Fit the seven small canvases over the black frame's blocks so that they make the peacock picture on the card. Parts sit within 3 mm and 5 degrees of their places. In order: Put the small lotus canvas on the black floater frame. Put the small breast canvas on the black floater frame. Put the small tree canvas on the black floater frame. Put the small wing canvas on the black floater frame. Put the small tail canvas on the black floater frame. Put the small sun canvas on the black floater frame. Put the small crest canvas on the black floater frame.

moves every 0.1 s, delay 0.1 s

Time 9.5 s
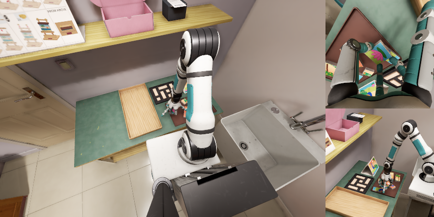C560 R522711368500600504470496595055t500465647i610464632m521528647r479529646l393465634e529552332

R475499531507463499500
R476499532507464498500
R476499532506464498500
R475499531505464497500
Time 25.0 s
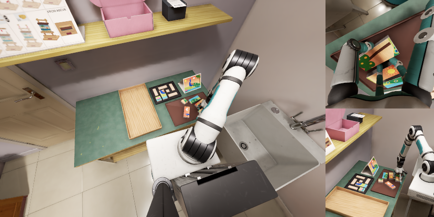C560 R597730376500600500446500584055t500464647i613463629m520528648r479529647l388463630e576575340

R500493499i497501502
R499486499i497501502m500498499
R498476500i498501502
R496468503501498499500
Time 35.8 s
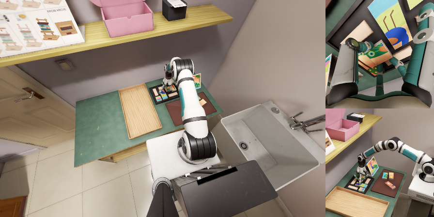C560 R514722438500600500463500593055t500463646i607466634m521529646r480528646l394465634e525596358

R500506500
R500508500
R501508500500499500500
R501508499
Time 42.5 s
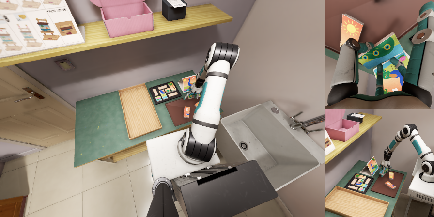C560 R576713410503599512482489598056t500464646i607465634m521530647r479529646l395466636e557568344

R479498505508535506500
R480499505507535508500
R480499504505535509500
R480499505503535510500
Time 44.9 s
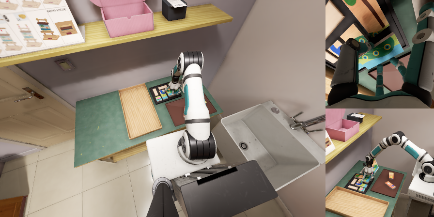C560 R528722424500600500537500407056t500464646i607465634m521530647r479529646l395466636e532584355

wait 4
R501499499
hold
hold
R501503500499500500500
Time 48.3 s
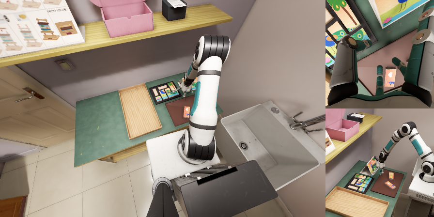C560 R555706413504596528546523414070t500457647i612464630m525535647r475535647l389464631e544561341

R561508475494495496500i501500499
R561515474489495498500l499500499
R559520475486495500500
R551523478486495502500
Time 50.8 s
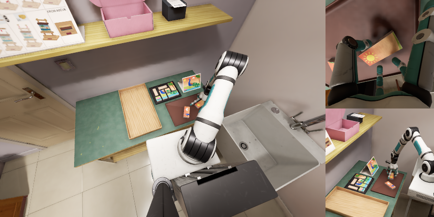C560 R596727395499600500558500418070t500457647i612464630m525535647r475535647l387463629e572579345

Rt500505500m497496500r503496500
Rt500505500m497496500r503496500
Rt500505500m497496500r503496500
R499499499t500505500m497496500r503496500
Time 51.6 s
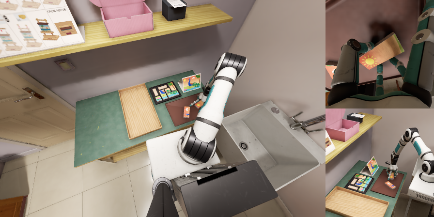C560 R596729395500600500558500418056t500464647i611464631m521529647r479530647l389464630e572581345

R497477499502498499500i499501501
R491473502503492498500
R485472503505484497500
R476475505507475495500i499500501m500498499l500500499
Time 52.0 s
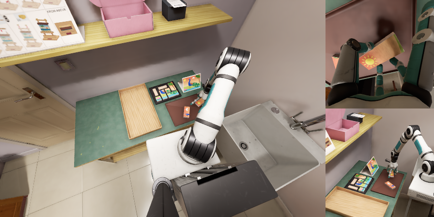C560 R594721396501600503562501422056t500464647i610464632m521529647r479530646l391464633e569573342

R471479507508468494500
R467487509507465493500
R466493509506464493500
R466498509505464493500
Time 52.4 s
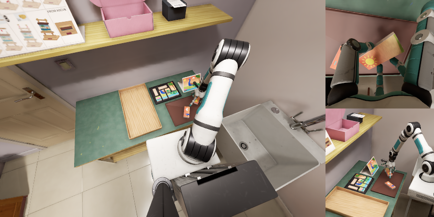C560 R581712400506598516592500462056t500464647i609464633m521529646r479530646l394466636e561564339

R467499509504464493500
R467499509502464493500
R467499510500464493500
R467499510500464493500
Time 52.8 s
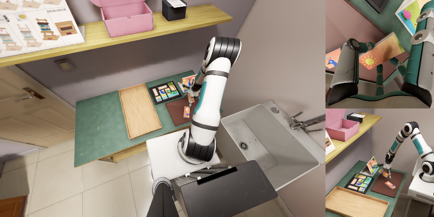C560 R567712405506597524598491515056t500464647i609465633m521529646r479530646l395466636e553562340

R467499510500464493500
R467499509500464492500
R467499510500464492500
R467499510500465493500
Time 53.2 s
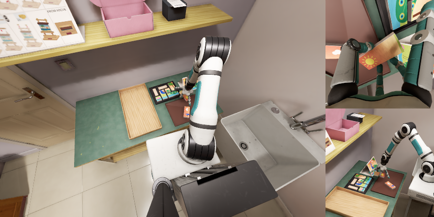C560 R553712409504596526575480563056t500464647i609465633m521529646r479530646l395466636e546563342

R467499509501465493500
R467499509501464492500
R467499510502464492500
R467500510502465492500
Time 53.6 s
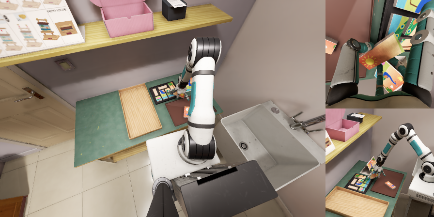C560 R540712413501596528537474589056t500464647i609465633m521529646r479530646l395466636e539564344

R467499509502465491500
R467499509503464491500
R468499509503464491500
R468499510504465491500
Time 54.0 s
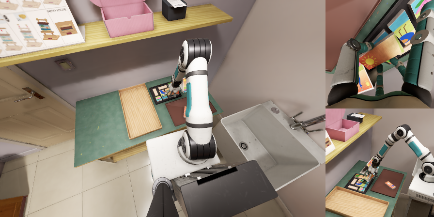C560 R524712418498595531476469592056t500464647i609465633m521529646r479530646l395466636e532566345

R467499510504465491500
R467499510504465491500
R468499510504465490500
R468499509502465490500
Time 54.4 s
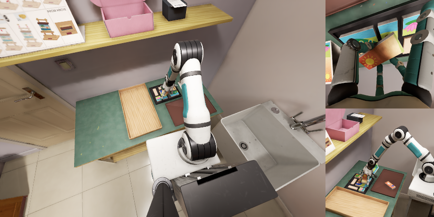C560 R510712423494594534430472565056t500464647i609465633m521529646r479530646l395466636e525568345

R467499510499465490500
R467502511495465489500
R468506511492464489500
R468510511490464490500
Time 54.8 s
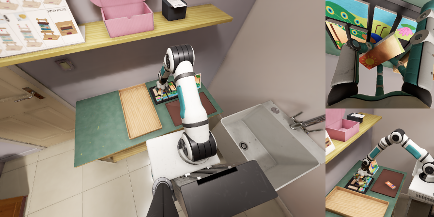C560 R496713428493596526403487521056t500464647i609465633m521529646r479530646l395466636e518573347

R469513511489465491500
R473515509489469492500m499499500
R478515508490475494500
R486512505492484497500
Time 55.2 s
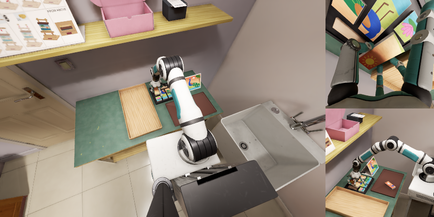C560 R483719431498600507403500474056t500464647i609465633m521529646r479530646l395466636e511588352

R494508502495492498500
R499503500
R501500499499500500500
hold
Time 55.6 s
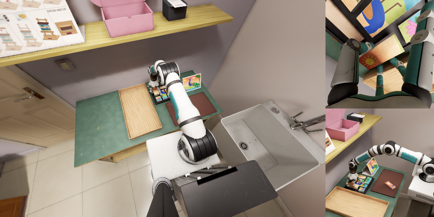C560 R480723432500600501407500463056t500464647i609465633m521530647r479530646l395466636e508599354

hold
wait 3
R502498499
hold
hold
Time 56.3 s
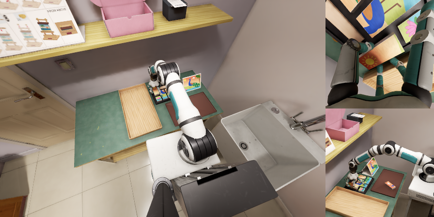C560 R481722432500600500407500464056t500464647i609465633m521530647r479530646l395466636e508599355

hold
R502503500
R503507500
R502509499
R501508499
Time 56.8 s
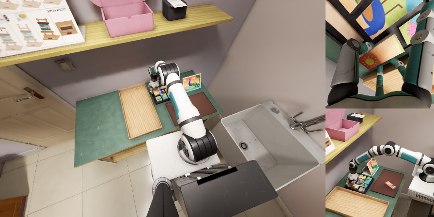C560 R481724432500600500407500464056t500464647i609465633m521530647r479530646l395466636e509600355

R501508499
R501506499
R501505500
R501504499
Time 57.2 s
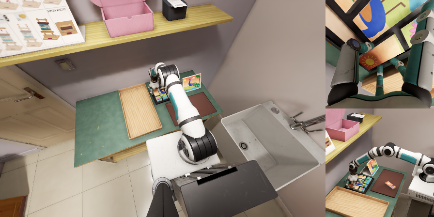C560 R481728432500600500407500464056t500465647i609465633m521530647r479530646l395466636e508603355

R502502499
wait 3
R501499499t500501500m500499500r500499500l498499498
R501498499t500499500m500499500r500499500l499500500
Rm500501500r500501500
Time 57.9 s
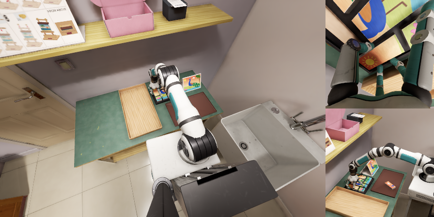C560 R481729432500600500407500464057t500465647i609465633m521530647r478530646l395466636e508604356

R501497499t500499500m501501500r499501500
R501495499t500499500m501501500r499501500
R501491499t500498500m501501500r499501500
R502485498501500501500t500498500i501500499
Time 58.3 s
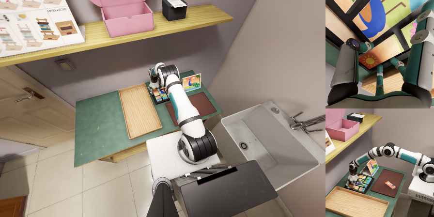C560 R481728432500600500407500464059t500463647i609465633m522531647r478531647l395466636e508603355

R505478497503500502500t500498500i502499498l496499497
R513474490506502502500t500496500i503499497m503503500r498503500l494498495
R523474482509505503500t500495500m503504500r497503500l494498495
R531478475511506504500
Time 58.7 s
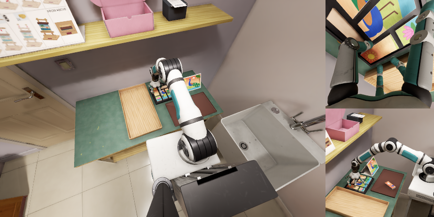C560 R484719430498600507406500466064t500460647i609464633m523533647r477533647l390465632e510592353

R537482471511507504500i504499496l498499498
R541488466509508503500
R546493463506510502500
R549497460503510501500l499500499
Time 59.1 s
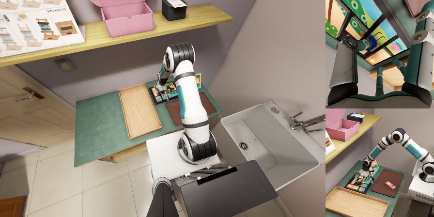C560 R500712418494597522403499476070t500457647i610464632m525535647r475535647l388464630e518571346

R551499460500510500500
R551500461496510499500
R550500461493510499500l498499498
R550501462491510499500
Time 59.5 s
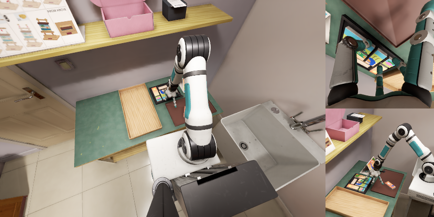C560 R521712401497598522400499491070t500457647i610464632m525535647r474535647l389464631e528561341

R550503462489511499500l498499498
R550506462489511499500
R549510462490510500500
R545512465492509500500
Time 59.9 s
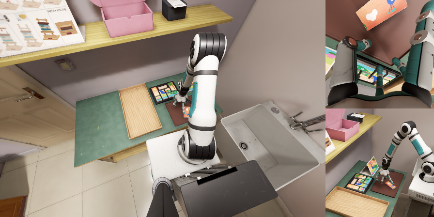C560 R540714387500600509400499505071t500457647i610464632m525535647r474535647l387463629e539558339

R539513470495508500500
R528512478497506500500
R516508487
R506504494499501499500
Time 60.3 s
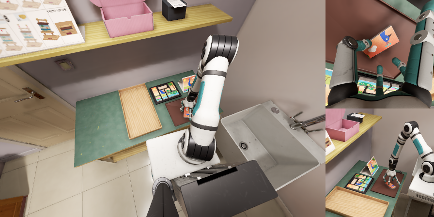C560 R556720373499600501402499518071t500457647i610464632m525535647r474535647l387463629e550560340

R501502497
R500500499
hold
hold
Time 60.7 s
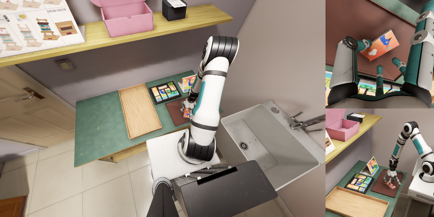C560 R557720372500600500402500518071t500457647i610464632m525535647r474535647l387463629e551561340

hold
hold
R499500499
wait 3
R501506499501500501500
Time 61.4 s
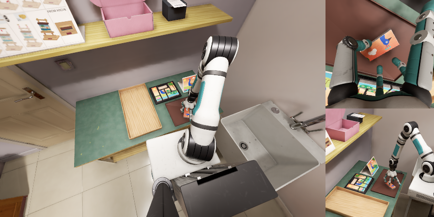C560 R557721372500600500402500518071t500457647i610464632m525535647r474535647l387463629e551561340

R501514500501500502500
R501518500
R501518500t500502500m499498500r501499500
R500514499t500506500m497495500r503496500
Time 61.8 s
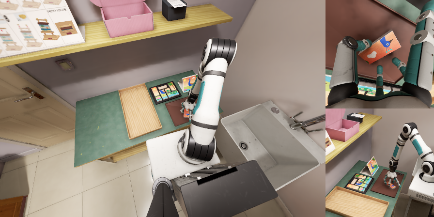C560 R557726373499600501402498518071t500457647i610465632m525535647r474535647l387463629e552566343

R500510498
Rt500506500m497495500r503496500
Rt500506500m497495500r503496500
R500499500t500506500m497495500r503496500
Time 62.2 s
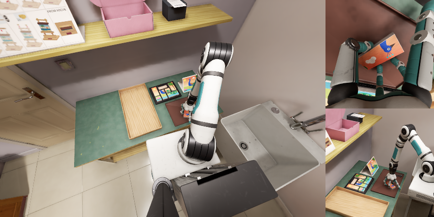C560 R557731372499600501402498518060t500463647i610464632m522531647r477531647l387463629e553569346

Rt500501500m499499500r503496500
R500499499t500503499i503499498m498498499r501499500l501500501
R500495499i501499499r500499499l502501502
R500490499m499498499l503501502
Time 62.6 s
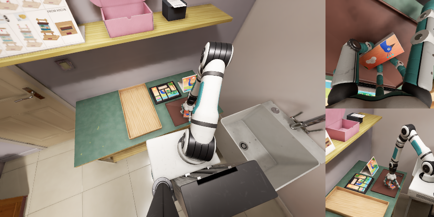C560 R557730372499600501402498518056t500464647i611464631m521529647r479529647l387463629e553569346

R500482500i499500501l502501502
R498477503500501500500l502501502
R491473511501505500500l503501502
R484472521502508500500l502501502
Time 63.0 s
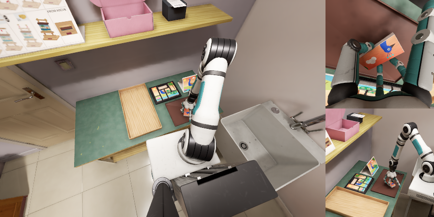C560 R556722374499600501402498519056t500465647i610464632m521529647r478530647l390464632e551564342

R475475533505512500500
R469480541507516500500m500497499l501500501
R465487546509518501500l500499500
R464493547511519503500
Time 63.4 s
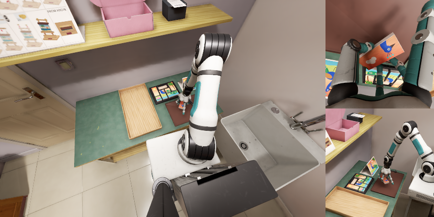C560 R547714387500600508406497535056t500465647i610464632m521529647r478530647l391465633e543559339

R463497548512519505500
R464498548512518506500
R464499548510518507500
R464500548506518507500
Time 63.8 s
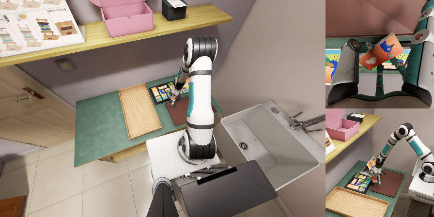C560 R532712408499597524420485558056t500465647i610464632m521529647r478530647l391464633e535562342

R464503549500518507500
R465505548495517506500
R469508543492516504500
R473510537491514503500
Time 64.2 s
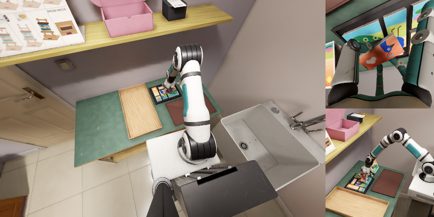C560 R514714431497597524442479579056t500465647i610464632m521529647r478530647l391464633e527574349

R476510533491512502500
R481509529492510501500
R484510525492508500500
R486510521493507500500
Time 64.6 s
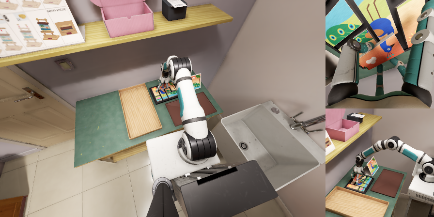C560 R505719444498599510457490590056t500465647i610464632m521529647r478530647l391464633e522593356

R490508514494505499500
R495505508496503499500m499498500r500498500
R498502503
hold
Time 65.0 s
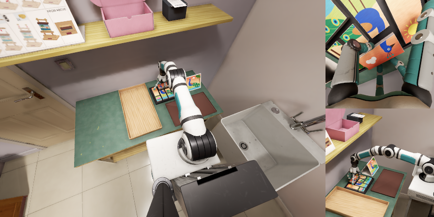C560 R501722450500600502463499593056t500465647i610464632m521529647r478530647l391464633e520612359

hold
hold
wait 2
R502499499
hold
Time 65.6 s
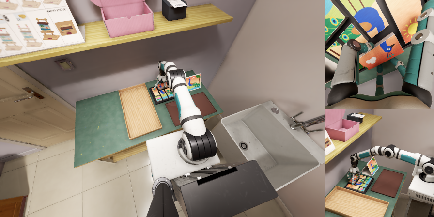C560 R501723450500600502463498593056t500465647i610464632m521529647r478530647l391464633e519613359

hold
hold
R500502498
R500506498501501500500
R500509498
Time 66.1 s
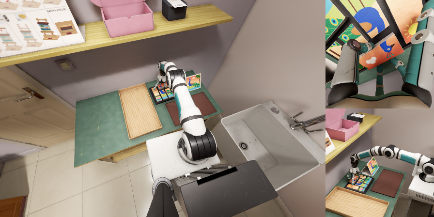C560 R501724450500600502463498593056t500465647i610464632m521529647r478530647l391464633e519613360

R500508498501500500500
R501507499
R501506499
R501505499
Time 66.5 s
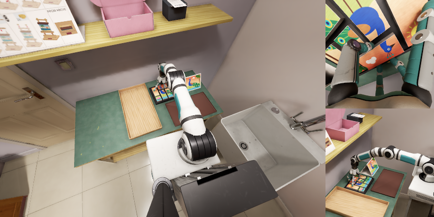C560 R501727450500600503464497593056t500465647i610464632m521529647r478530647l391464633e519615360

R501504499
hold
R501500499
hold
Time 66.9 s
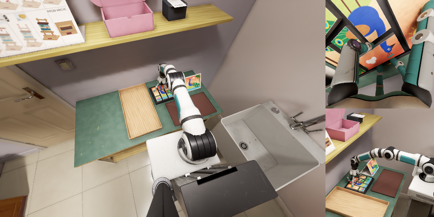C560 R501729450500600503464497593056t500465647i610464632m521529647r478530647l391464633e519617360

hold
Rt500501499m499499499r500499499
R501498499t500499500m500499500r500499500
R501497499m500501500r500501500
R501496499m501501500r499501500
R501494499t500499500m501501500r499502500
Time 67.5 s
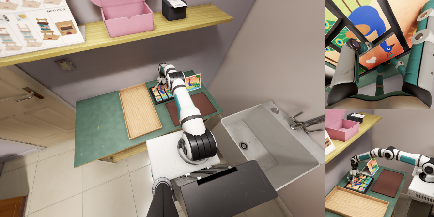C560 R501729450500600503464497593058t500463647i610464632m522530647r478530647l391464633e519617360

R501490499m501502500r498502500
R501482498t500497500m502502500r498502500
R501475496502500501500t500498500i501500499m501501500r499500500l498500499
R502469492505500501500t500496500i502500498m502502500r498502500l497500498
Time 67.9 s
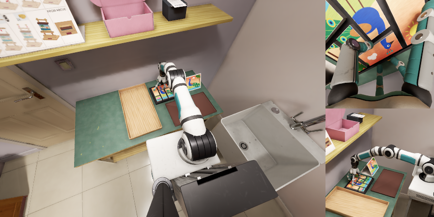C560 R501723449500600504464496593062t500462647i610464632m523532647r476532647l391464633e519613359

R504467487507500502500t500494499m503505499r497505500l497500497
R504467482509500502500t500491499i504499497m505507499r495507500l497499497
R505467479511500503500
R505467478512500503500t500496500r498503500
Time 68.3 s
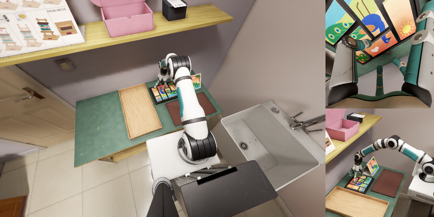C560 R502710444497599516464484592075t500454647i610464632m526536647r473537647l388464630e520590355

R506469477513500503500
R505476480511500502500
R504483485508500502500
R502490491504500501500
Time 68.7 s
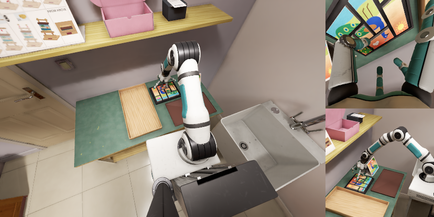C560 R503698437493594533465467588080t500452647i613463629m528539647r472539647l388463629e522569346

hold
R501499499500500500500
hold
hold
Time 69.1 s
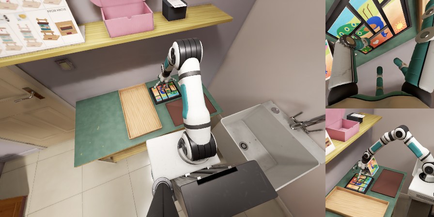C560 R504697435493593535465464587080t500452647i613463629m528539647r472539647l388463629e523565343

hold
hold
R501499499
hold
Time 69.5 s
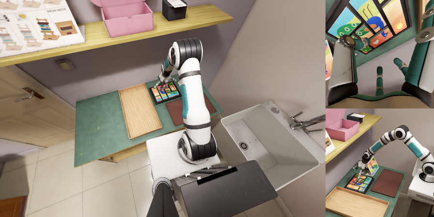C560 R504697435493593535465464587080t500452647i613463629m528539647r472539647l388463629e523565343

hold
hold
hold
hold
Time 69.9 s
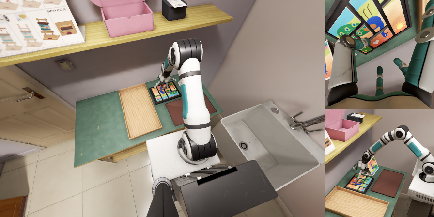C560 R504697435493593535465464587080t500452647i613463629m528539647r472539647l388463629e523565343

done
